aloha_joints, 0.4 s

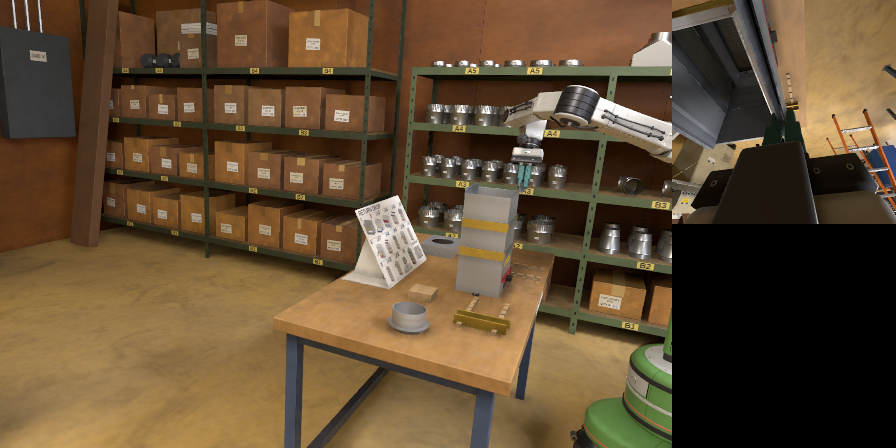R joints 33 109 98 94 -99 -99 30, 464 -444 388, 31 15 -94, -43 90 0, 9. Torso joints 468. Base. Camera 1964 496 604, -59 -78 -22, -80 60 4
[0.584, 1.908, 1.708, 1.635, -1.732, -1.724, 0.523, 0.09, 0.468, 0.000, 0.000, 0.000]

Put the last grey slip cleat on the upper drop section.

[0.552, 1.906, 1.715, 1.582, -1.706, -1.720, 0.609, 0.00, 0.467, 0.000, 0.000, 0.000]
